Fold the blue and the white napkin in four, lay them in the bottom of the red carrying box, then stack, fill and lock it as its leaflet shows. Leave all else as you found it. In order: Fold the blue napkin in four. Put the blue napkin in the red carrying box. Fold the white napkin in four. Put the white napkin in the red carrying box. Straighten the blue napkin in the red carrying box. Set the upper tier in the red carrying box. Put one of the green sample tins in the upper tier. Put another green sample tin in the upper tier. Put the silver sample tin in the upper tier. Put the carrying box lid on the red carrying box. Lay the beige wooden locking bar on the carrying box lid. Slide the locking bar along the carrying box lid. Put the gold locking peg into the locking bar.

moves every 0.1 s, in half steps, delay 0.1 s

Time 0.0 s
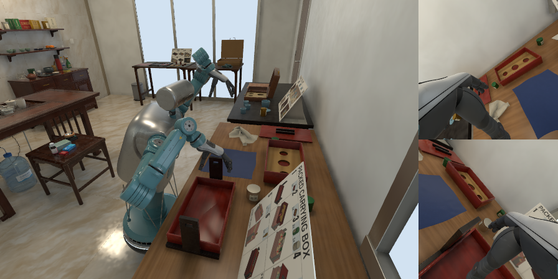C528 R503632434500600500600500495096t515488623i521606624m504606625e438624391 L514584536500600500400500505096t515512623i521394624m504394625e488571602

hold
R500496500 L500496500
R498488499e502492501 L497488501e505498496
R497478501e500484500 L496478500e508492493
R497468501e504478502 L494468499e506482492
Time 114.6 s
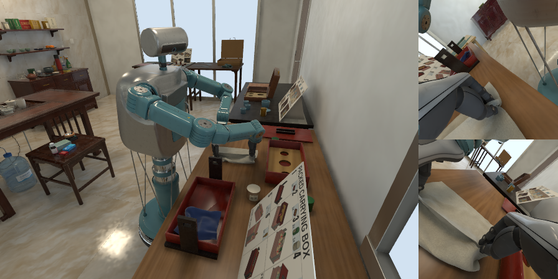C528 R555656501500600500528500596000t514538625i524546624m505550626e491594442 L506663512500600500527500596000t515464625i521449626m504452626e523599604

L501508503t502475490i499513494m501508495
Lt502476491i499512494
hold
Li496510495
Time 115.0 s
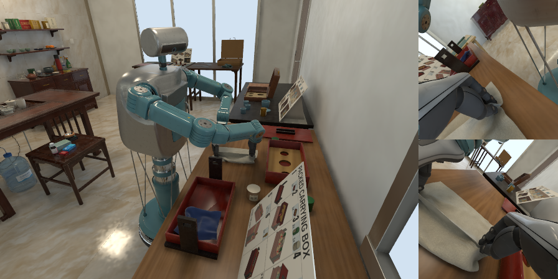C528 R555656501500600500528500596000t514538625i524546624m505550626e491594442 L507664512501600500527500596000t516463625i523452625m506453625e523599604

L499506502
hold
Li500513494m499507497
hold
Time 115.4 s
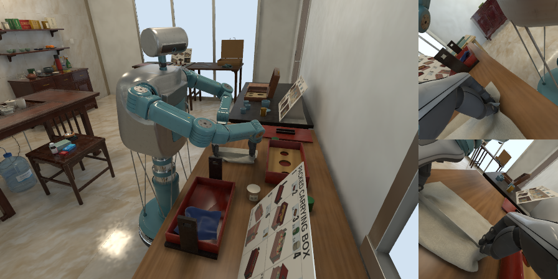C528 R555656501500600500528500596000t514538625i524546624m505550626e491594442 L506664513500600500527500596000t515462625i519450625m506453625e523599604

L500502500
L499486502
L499470502
L500462500
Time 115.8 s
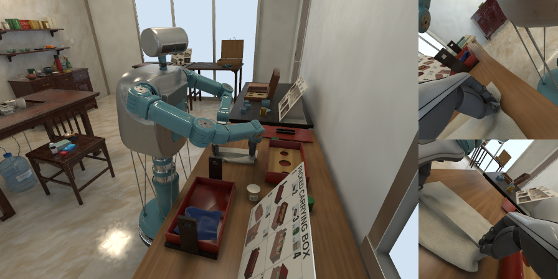C528 R555656501500600500528500596000t514538625i524546624m505550626e491594442 L506663513500600500527500596000t516461625i523450625m504454625e523599605

L500468500
L500482500
hold
hold
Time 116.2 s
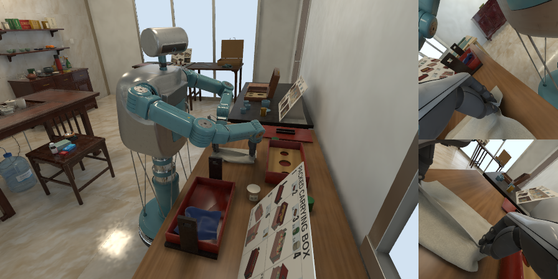C528 R555656501500600500528500596000t514538625i524546624m505550626e491594442 L506656513501600500527500596000t516461625i523450625m504453625e524596605

L500500500
hold
R499494502 L500494500
R500474504 L501474503
R502452510 L504452509
R506438523 L509436525
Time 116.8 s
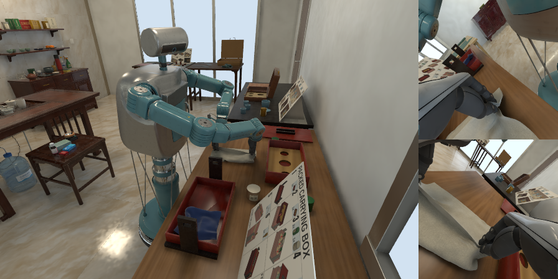C528 R555653502500600500528500596000t514538625i524546624m505550626e491593441 L506653513500600500527500596000t516461625i523450625m504453625e524595606

R512434538e519462519 L514434539499500502500
R512436547e522460527 L514436546
R513442545 L513444545
R512450542 L511450540
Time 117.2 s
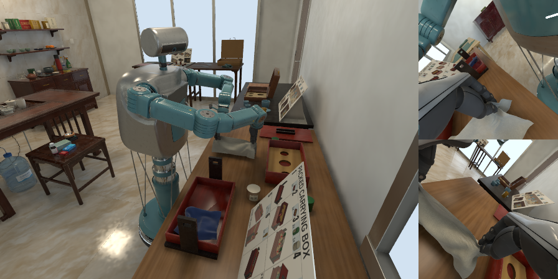C528 R557639510500600500528500596000t514538625i524546624m505550626e495586444 L509639521500600500527500596000t516461625i523450625m504453625e524587614

R512456538 L510456537
R508464531 L510462532
R508472524 L508472524
R504484513 L503486511
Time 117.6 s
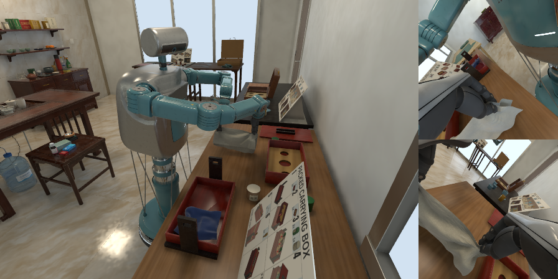C528 R559631517500600500528500596000t514538625i524546624m505550626e498581450 L511630529500600499527500596000t516461625i523450625m504453625e521581622

L501496503
hold
hold
hold
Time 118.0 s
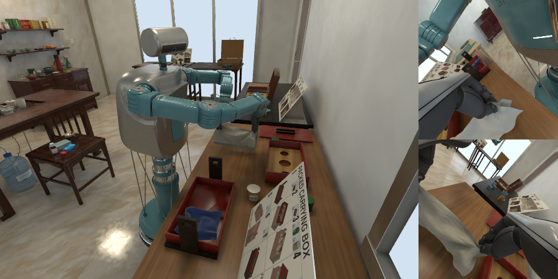C528 R559629518500600500528500596000t514538625i524546624m505550626e498579452 L511629529500600500527500596000t516461625i523450625m504453625e521580624

hold
hold
hold
hold
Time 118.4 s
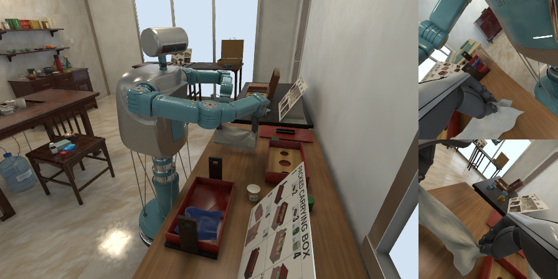C528 R559629518500600500528500596000t514538625i524546624m505550626e498580452 L511629529500600500527500596000t516461625i523450625m504453625e521580624

hold
hold
hold
hold
